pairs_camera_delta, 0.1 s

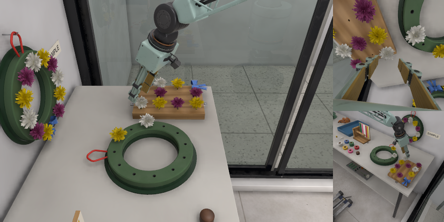R -102 -74 1033, -36 60 72, -51 51 -69, 69. Base. Camera 655, -1 -80 -61

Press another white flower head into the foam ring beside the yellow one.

position x=+2 y=-2 z=+5 rotation rx=+0.6 ry=+0.2 rz=+0.2 | base forward=+0 left=+0 turn_left=+0.0
